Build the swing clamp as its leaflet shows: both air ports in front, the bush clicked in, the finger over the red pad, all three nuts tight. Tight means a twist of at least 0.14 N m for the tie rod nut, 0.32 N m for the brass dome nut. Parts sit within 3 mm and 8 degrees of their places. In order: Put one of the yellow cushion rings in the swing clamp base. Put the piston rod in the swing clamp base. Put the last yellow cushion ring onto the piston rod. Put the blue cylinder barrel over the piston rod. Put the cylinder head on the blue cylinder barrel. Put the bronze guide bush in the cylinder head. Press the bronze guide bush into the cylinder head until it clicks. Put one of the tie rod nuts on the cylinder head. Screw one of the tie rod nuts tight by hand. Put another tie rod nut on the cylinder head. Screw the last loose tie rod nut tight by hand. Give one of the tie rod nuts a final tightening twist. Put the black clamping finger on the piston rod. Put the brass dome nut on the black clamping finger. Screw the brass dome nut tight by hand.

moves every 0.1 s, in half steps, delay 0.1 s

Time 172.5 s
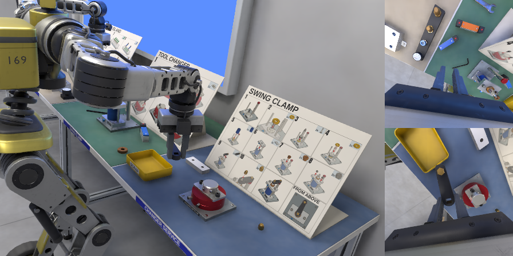C523 R503610460500600500597500525026e469544398 L411593613499600500583501444019e339541622

R466486603500528500500
R466486603501528502500
R463486603503528500500
R461486603503528500500e584514600
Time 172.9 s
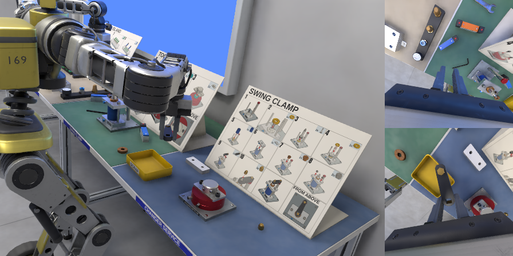C523 R496607482500600499600500505026e489549411 L411593613499600500583501444019e339541622

R459486601501528502500e577508610
R455486599500528500500e568504621
R451486597502530499500
R446484596503530500500
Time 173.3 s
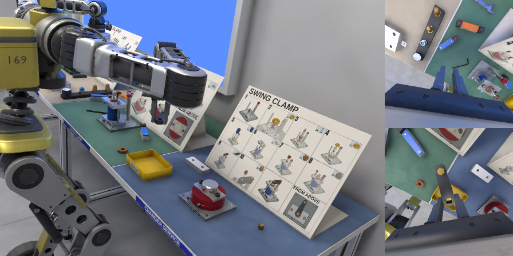C523 R487604504500600499599500485026e506552435 L411593613499600500583501444019e339541622

R444484593501532502500
R440484591501532502500
R436484588503530500500
R430484585502530499500
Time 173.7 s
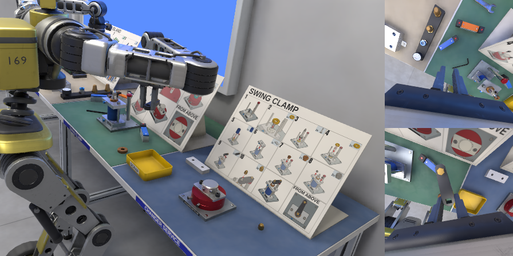C523 R475601524500600499593500462026e512552463 L411593613499600500583501444019e339541622

R429484583500532500500
R428486582501532502500
R430486580503530500500
R430484580503530500500
